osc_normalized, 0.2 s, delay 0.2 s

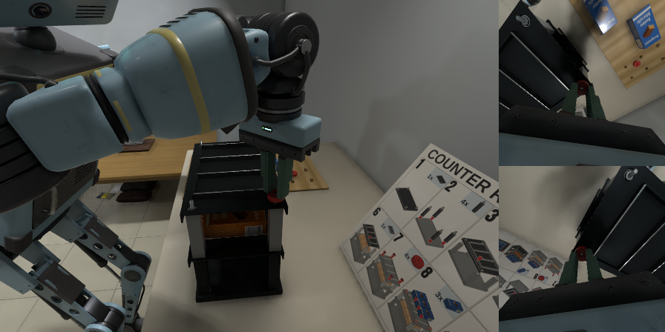R 615 -232 1073, 1 1 -100, -79 61 0, 17. L 574 8 1073, 0 0 -100, 67 74 0, 17. Base. Camera 602 -588 1307, -7 87 -48, 100 7 -2

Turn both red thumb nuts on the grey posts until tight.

[0.000, 0.000, 0.036, 0.002, -0.005, 0.247, 0.70, 0.000, -0.006, 0.036, -0.008, -0.008, 0.259, 0.69, 0.000, 0.000, 0.000]
